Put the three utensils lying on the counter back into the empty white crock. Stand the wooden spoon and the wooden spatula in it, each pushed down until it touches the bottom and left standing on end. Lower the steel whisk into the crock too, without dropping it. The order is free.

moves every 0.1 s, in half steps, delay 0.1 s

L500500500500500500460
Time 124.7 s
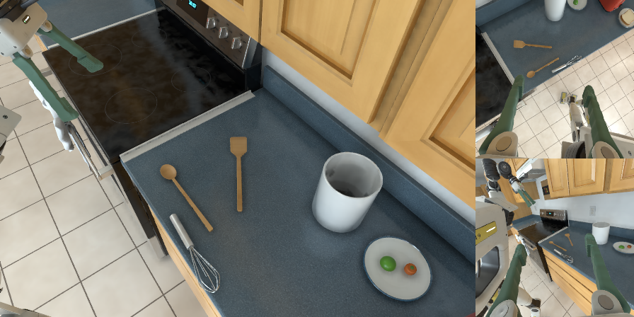C552 R462616233505511599600501495124e399645122 L429607373542590497494500400124e345564422

L505504505498498500460e498504502
L515508512492496501460e492508501
L527520524484494502460e491522509
L540534537475490503460e495538522
L547550546471488502460e497548526
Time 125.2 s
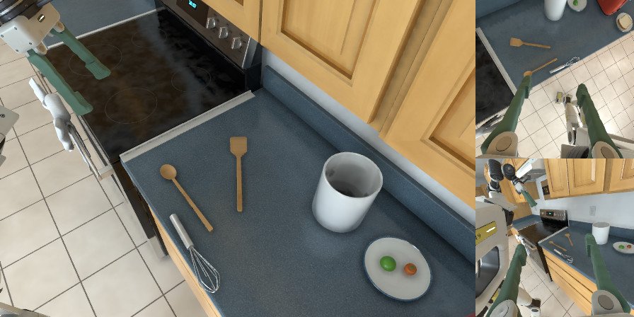C552 R462616233505511599600501495124e399645122 L434611377541590489498488401082e344568424

L545558546474486501461e504560533
L541564543476484501500e513572542
L537570543476482501500e515576538
L537576543478482501500
L535584541477480503500e495548511
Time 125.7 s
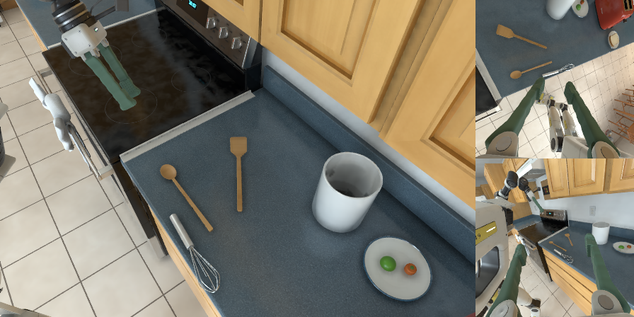C552 R462616233505511599600501495124e399645122 L444626388542587474511466406043e346583432

L535590541479478505500e488526502
L533592540479476507500e496522503
L533594539481476508500e505530511
L536596537481474508500
L536596535481474510500
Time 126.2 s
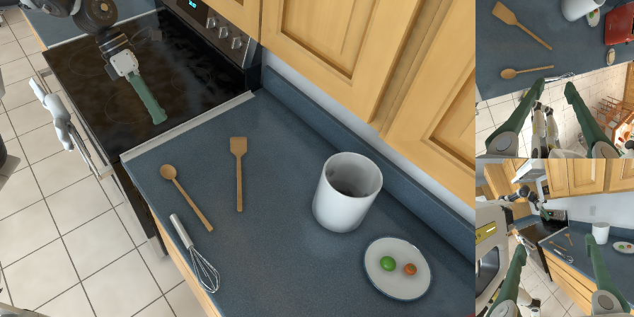C552 R462616233505511599600501495124e399645122 L453650399543583464531450419043e346593435

L536596533482474512500
L538594531484474512500
L543594530484474514500
L545594528484472516500e558528519
L547592528486472518500e566530518
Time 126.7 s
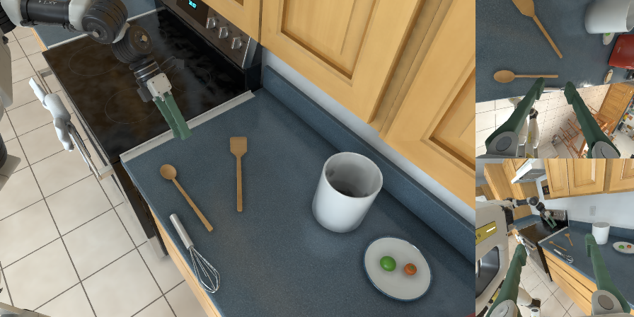C552 R462616233505511599600501495124e399645122 L465678408541582459556442441043e359600440

L549588530488472519500e573528515
L551582529487474521500
L551576527489474523500
L551570527491474523500
L551564527493474525500
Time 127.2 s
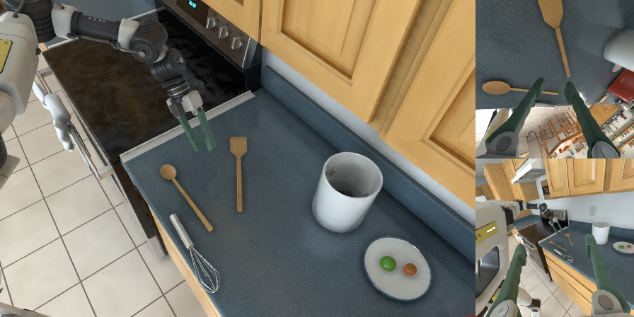C552 R462616233505511599600501495124e399645122 L477698414535584458577449462043e377606443

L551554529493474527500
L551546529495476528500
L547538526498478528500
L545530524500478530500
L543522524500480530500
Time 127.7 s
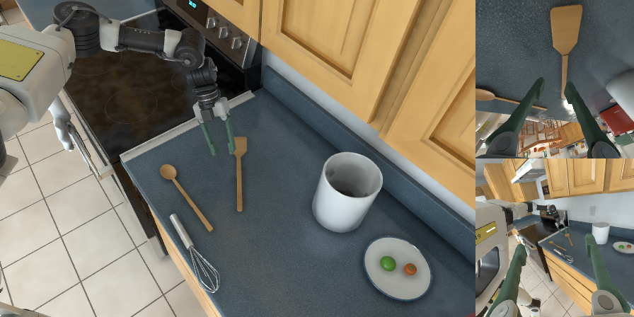C552 R462616233505511599600501495124e399645122 L490711422522589459594469483043e402615441

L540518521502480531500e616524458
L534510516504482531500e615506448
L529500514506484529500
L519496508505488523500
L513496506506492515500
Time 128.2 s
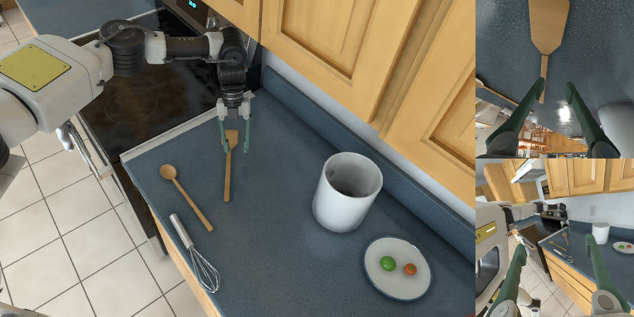C552 R462616233505511599600502495124e399645122 L499714426504592462600495500043e431620429

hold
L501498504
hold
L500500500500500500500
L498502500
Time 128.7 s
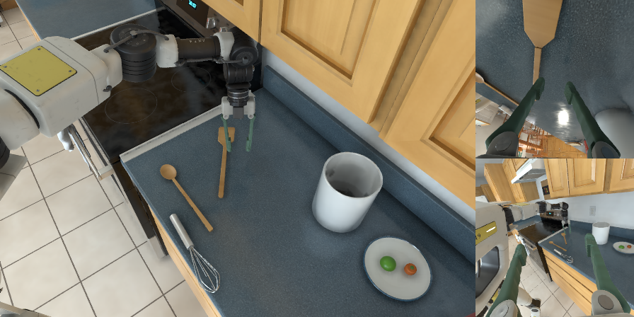C552 R462616233505511599600501495124e399645122 L500713427501593464600500502043e439620424

L489504509500502500500e495492507
L477508523500504500500e489488509
L461516539500506500500e482490514
L450522548500506500500e478494517
L454520543500506500500e480494516
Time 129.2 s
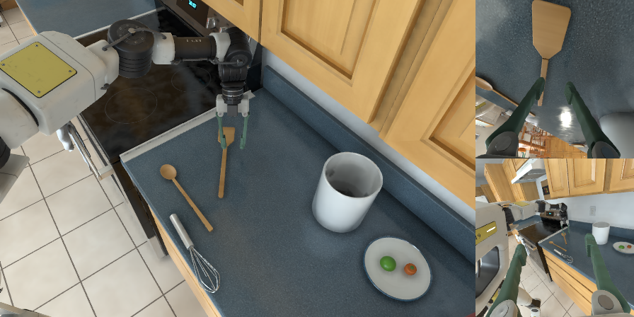C552 R462616233505511599600502495124e399645122 L494716433499593464600500498043e437619425

L470512530e487492510
L484506514500502500500
hold
L500500500
hold
hold
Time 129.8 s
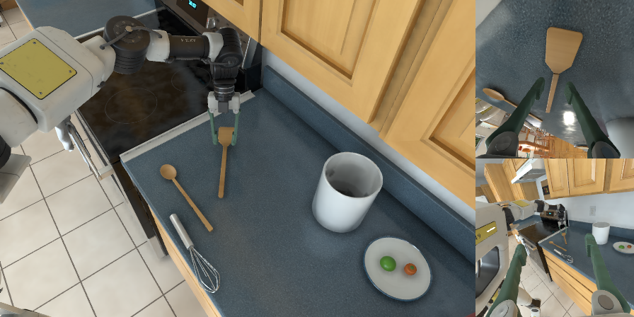C552 R462616233505511599600501495124e399645122 L488718438499593464600500496043e433618428

L500502500
L500506498
L501516496
L501526494
L499530494
L499526496
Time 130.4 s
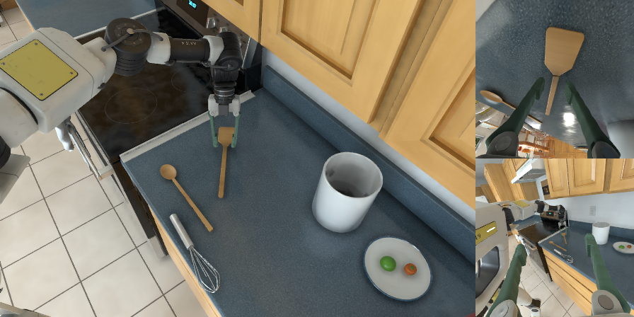C552 R462616233505511599600502495124e399645122 L489723437498593464600500496043e434620427

L500518498
L500510498
hold
hold
hold
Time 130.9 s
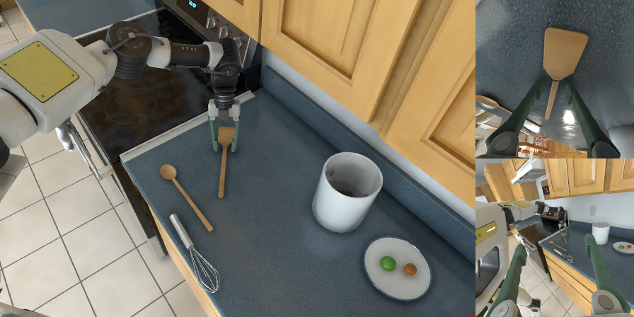C552 R462616233505511599600501495124e399645122 L488725437499593464600500496043e434621427

L500506500500500500490
L500506500500500500490
L500506500500500500490
hold
L502504498500500500465
hold
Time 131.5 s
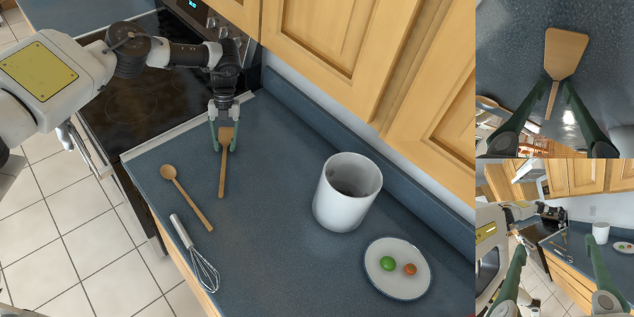C552 R462616233505511599600501495124e399645122 L488725437499593464600500496034e433621428

hold
hold
L500504500
hold
hold
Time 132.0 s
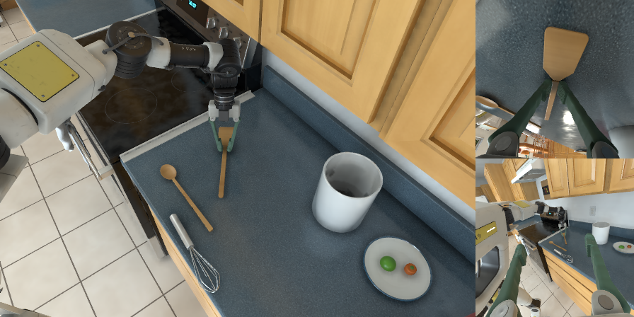C552 R462616233505511599600501495124e399645122 L489726437499593465600500496013e433621428

hold
L502494500500500498500
L504484501501500496500
L512468498502500488500
L523456495503500480500
L537448493505500472500
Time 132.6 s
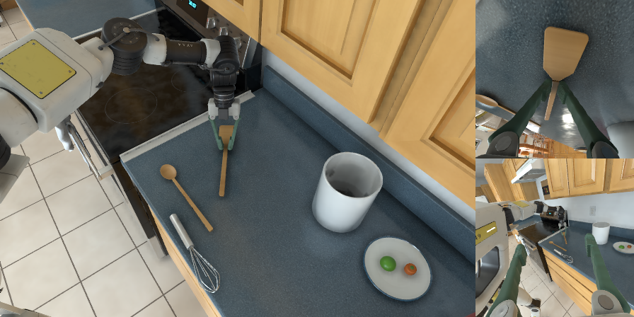C552 R462616233505511599600502495124e399645122 L490723437502594465600496496013e429619430

L548450490506502469500
L556452489507502465500
L560454487507500463500
L560448485509500463500
L563442484510500465500
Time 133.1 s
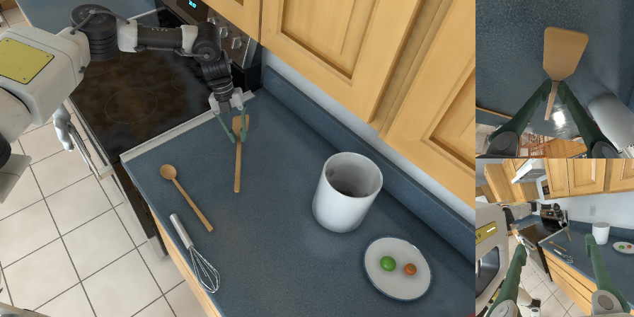C552 R462616233505511599600502495124e399645122 L503710434529591471595468494013e412615438

L565432482510500465500
L567426480512498465500
L567420480512498465500
L567418480512498465500
L565416480512500465500
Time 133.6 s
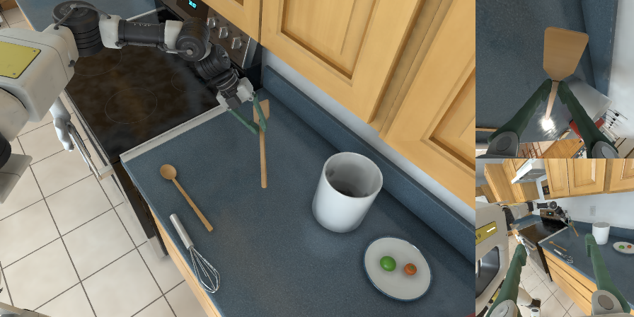C552 R462616233505511599600501495124e399645122 L520691429557580481580441490013e403614441

L563414478512498467500
L564412476514498470500
L564414476516498470500
L566418474516498470500
L568424470518496470500
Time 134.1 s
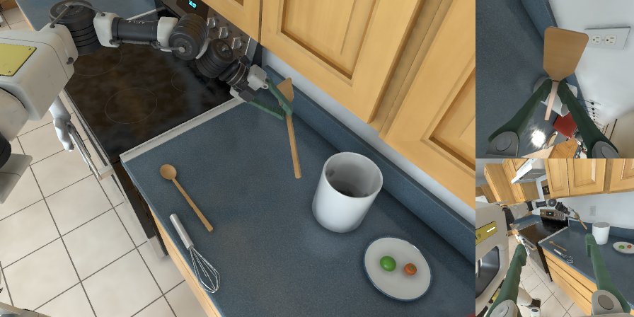C552 R462616233505511599600501495124e399645122 L539666423579560493558421481013e404613441

L569436468521496474500
L566450470523498479500
L551468476520500484500e540492489
L532484484513500492500
L515490492507500495500
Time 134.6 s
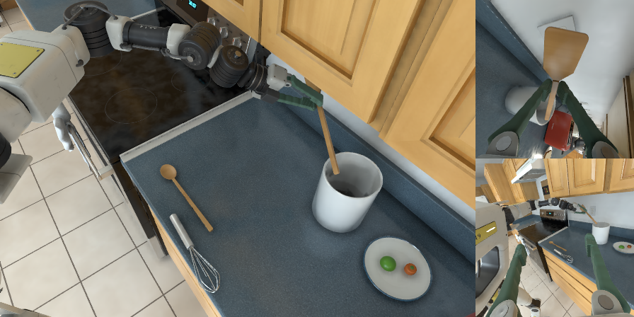C552 R462616233505511599600502495124e399645122 L554653416589546503544416467013e413613438

hold
hold
hold
L509502493504500501500
L518506486512502500500
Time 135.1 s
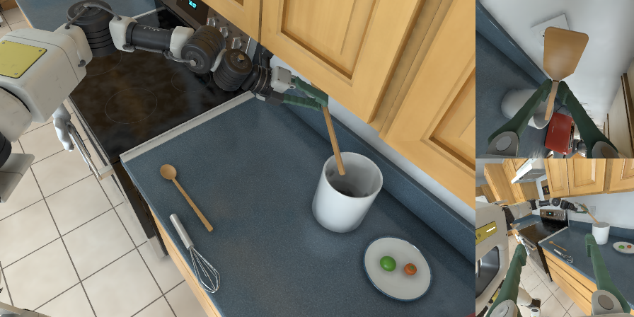C552 R462616233505511599600501495124e399645122 L556652415590543504542416465013e414612437

L532514474520504501500
L539520465528506502500
L544526457532506504500
L544532457533506506500
L541532459535508508500
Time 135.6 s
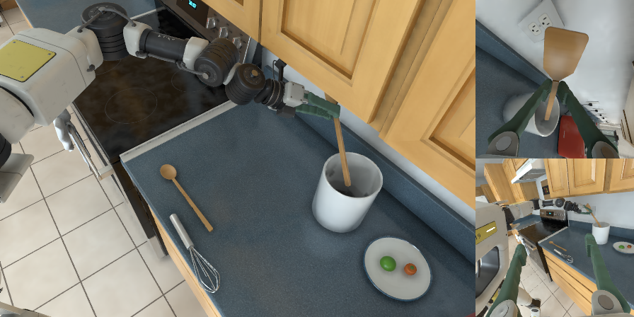C552 R462616233505511599600501495124e399645122 L565657406589544510542428445013e429612430

L539532461533508508500e564492458
L537530462533508510500
L537526464533508510500
L537526464533508510500
L535526466533508510500
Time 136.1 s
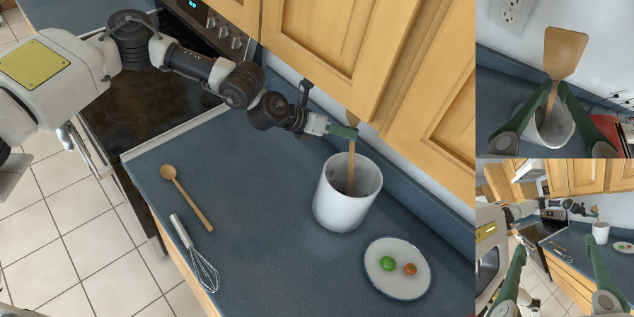C552 R462616233505511599600501495124e399645122 L576665396586547517542452423013e445611419

L532524468533508510500
L530522470533508510500
L530524470535508508500
L530524472533508508500
L525524475529506508500
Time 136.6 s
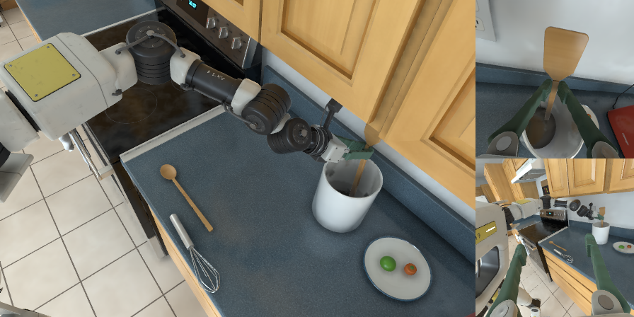C552 R462616233505511599600501495124e399645122 L585672388584548526538483409013e458611405

L519522480525506507500
L512522487518504504500
L505520493508502503500
L502516498
L500508500
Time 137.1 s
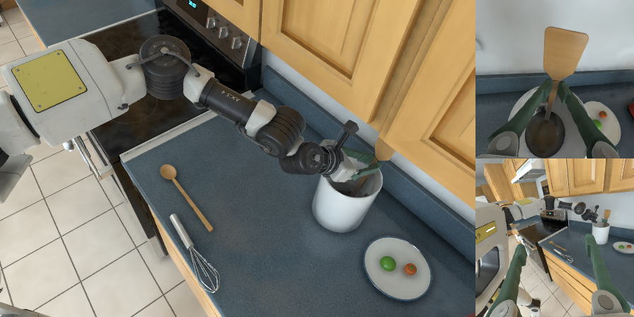C552 R462616233505511599600501495124e399645122 L589677384582548531535500406013e463612398

hold
L500508500
hold
hold
L498508500500500502517
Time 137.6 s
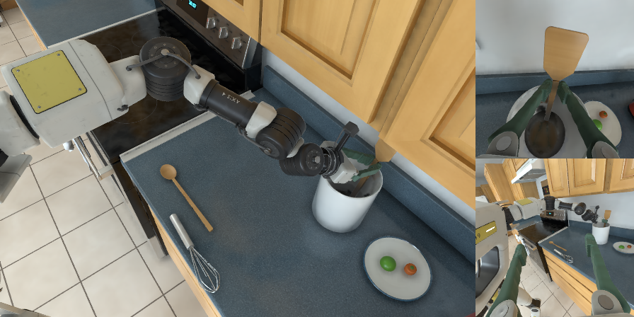C552 R462616233505511599600501495124e399645122 L589677384583547531535500406013e463612397

hold
hold
L502500502
hold
hold
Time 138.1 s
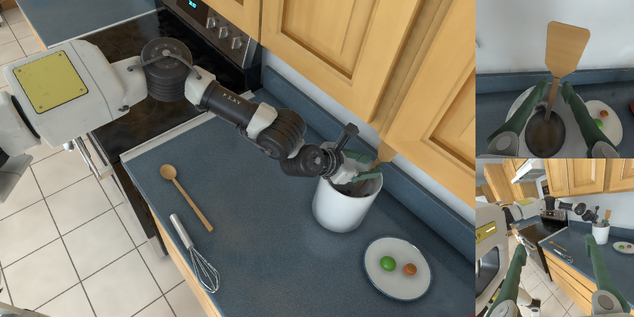C552 R462616233505511599600501495124e399645122 L589678384582548531535500406030e463613397

L498498500
L490498497e497490506
L479494493500502500500
L455484490500508502500
L431474491501514506500
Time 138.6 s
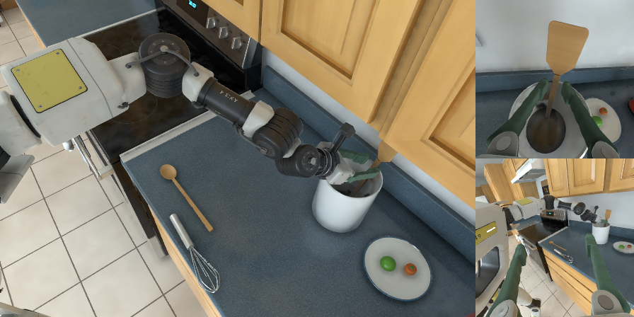C552 R462616233505511599600502495124e399646122 L585677383582548530534500406030e462611399

L407474500501522510500
L396476507500530514500
L391488514502534516500e402480592
L389502518504534519500
L389520518504534519500
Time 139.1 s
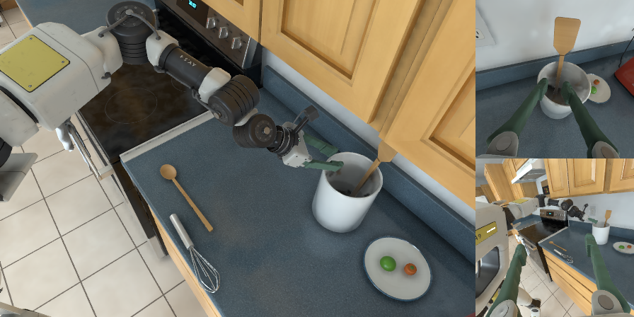C552 R462616233505511599600502495124e399646122 L560672384582556511511504401030e443605420

L393530519502534516500
L393540521502534516500
L395544521504532515500
L395550521504532515500
L395552519504530515500
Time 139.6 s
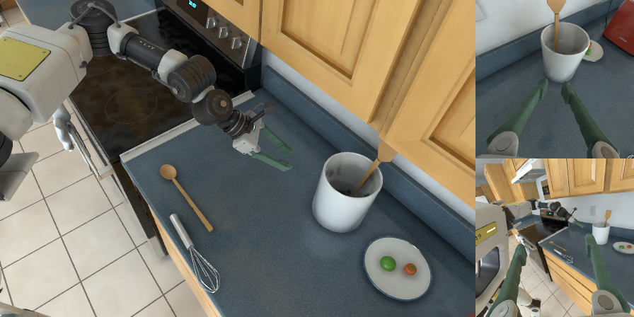C552 R462616233505511599600501495124e400646122 L531681389573567491481507402030e416611437

L395550519504530513500
L397548519502530512500
L397550519502530512500
L397548519502528512500e419524506
L395546521504526513500e421526502
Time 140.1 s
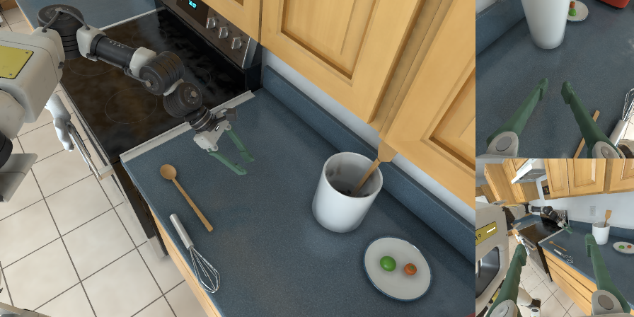C552 R462616233505511599600502495124e400646122 L501695395559576474452507412030e387619443

L395544519505528511500e423520500
L393542519503528510500e426510497
L391544520502526512500e430508497
L393536521502526512500e438504492
L393534521502526512500e445498491
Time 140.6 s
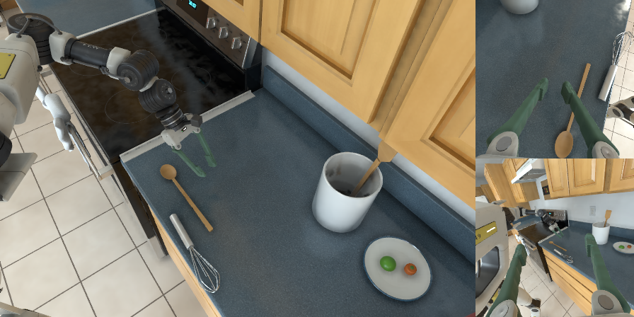C552 R462616233505511599600502495124e399645122 L472706400544582464432504427030e367623442

L397532521503524510500e449494490
L405530520503522510500e455492492
L426522515503518508500e469492494
L452512510501512506500
L477506503
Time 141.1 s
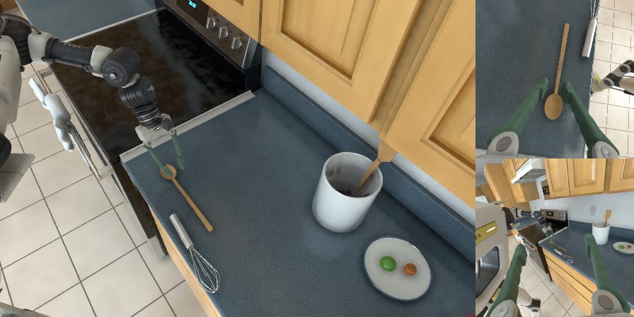C552 R462616233505511599600501495124e399645122 L451712404532585459420501439030e357622440

hold
hold
hold
L502512498502500500514
L502524496
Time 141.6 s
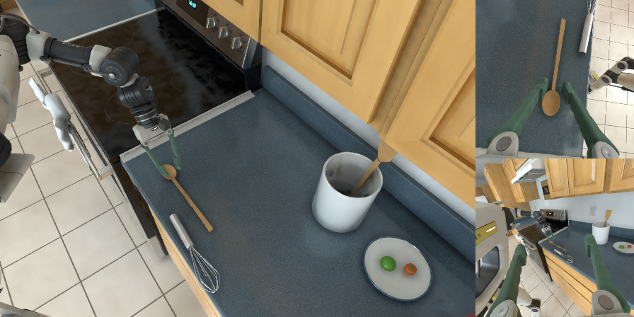C552 R462616233505511599600501495124e399645122 L449713404531586458420500440030e356621440

L505538493
L507546491e524510503
L509542491e522514503
L507532495
L503520494
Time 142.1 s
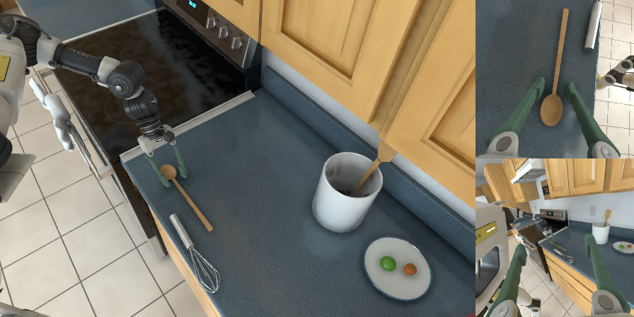C552 R462616233505511599600502495124e399645122 L451723402530586459420500441044e360622441

L499512496
hold
hold
hold
L500504498498500500490
L500504498498500500490
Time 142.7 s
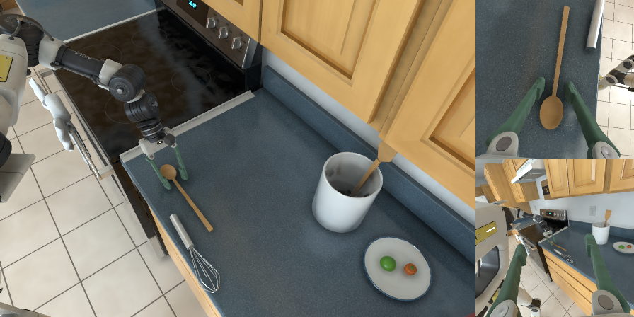C552 R462616233505511599600501495124e399645122 L451725402530586459420500441043e362623441

L500504498500500500490
L500504500500500500490
L500504500500500500490
L502504500500500500490
L502502500500500500474
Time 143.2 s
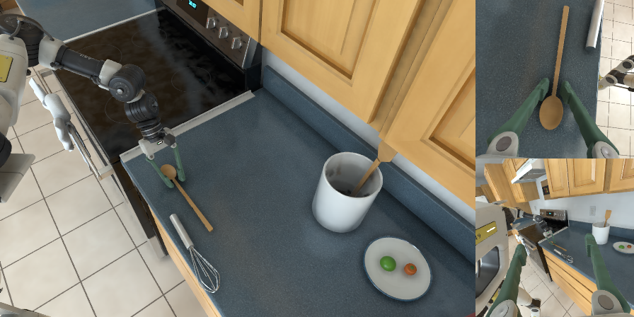C552 R462616233505511599600501495124e399645122 L451725402530586459419500441024e362623441

hold
hold
hold
L500496500
L502490500
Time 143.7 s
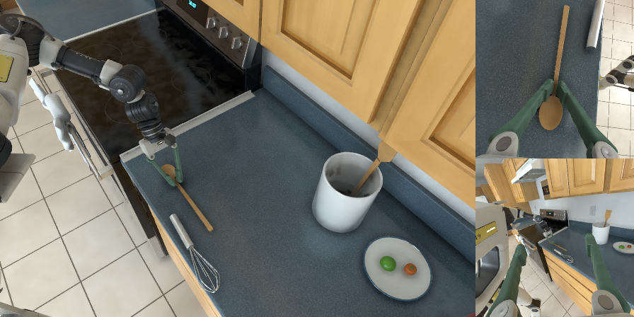C552 R462616233505511599600501495124e399645122 L451725402530586459419500441007e362623441

L512478500502500496500
L528462500505500493500
L550448500509502489500e510500501
L572444501514502488500e530500506
L588446503514502484500e544496506
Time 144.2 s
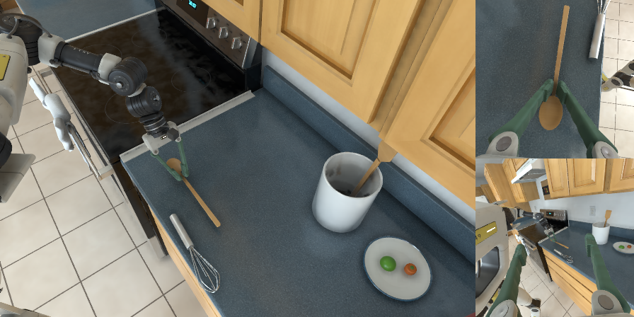C552 R462616233505511599600502495124e399645122 L461715402536586464419510442007e364622442

L594448504516502484500e549494510
L592448504516502484500e551496509
L594440504516502482500e552492507
L590444505518502484500e558490501
L588440505518502484500
